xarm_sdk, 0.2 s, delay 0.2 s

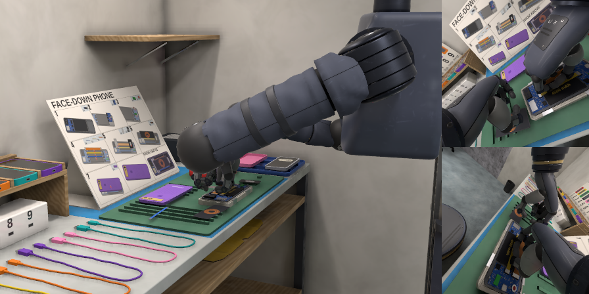R 436 -188 870, 1 7 -100, 14 99 7, 0, tips 17 41 105, 20 50 107, 7 45 63, -10 43 56, -22 41 51. L 449 -89 893, 4 0 -100, -99 10 -4, 7, tips 17 -31 106, 18 -63 108, 6 -43 74, -10 -40 66, -21 -39 60. Base. Camera 55 1215 1291, 27 -94 -20, -96 -27 0
right.set_servo_cartesian([436.4, -188.2, 869.9, 175.8, 0.2, 172.0])
right.set_gripper_position(0)
right.move_thumb(16.9, 40.7, 105.4)
right.move_index(20.1, 50.2, 106.7)
right.move_middle(6.7, 44.9, 62.7)
right.move_ring(-9.8, 42.6, 56.4)
right.move_little(-21.9, 41.3, 51.2)
left.set_servo_cartesian([449.0, -88.9, 892.8, -177.7, 0.0, -95.8])
left.set_gripper_position(61)
left.move_thumb(17.5, -31.3, 106.1)
left.move_index(17.7, -62.9, 108.1)
left.move_middle(6.1, -43.4, 73.7)
left.move_ring(-10.2, -40.3, 65.5)
left.move_little(-21.2, -38.8, 59.5)
base.move(0.0, 0.0, 0.0)

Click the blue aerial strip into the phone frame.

right.set_servo_cartesian([435.7, -188.5, 881.6, 175.9, 0.0, 172.1])
right.move_thumb(19.3, 50.0, 101.1)
right.move_index(21.4, 42.0, 101.8)
right.move_middle(6.7, 44.9, 63.3)
right.move_ring(-10.3, 42.5, 56.9)
right.move_little(-21.5, 41.4, 51.1)
left.set_servo_cartesian([449.2, -89.1, 892.5, -177.7, 0.0, -95.8])
left.set_gripper_position(59)
left.move_index(17.7, -62.6, 108.0)
left.move_middle(5.8, -43.7, 73.7)
left.move_ring(-10.3, -40.3, 65.4)
left.move_little(-21.1, -39.1, 59.1)
base.move(-0.1, 0.0, 0.0)
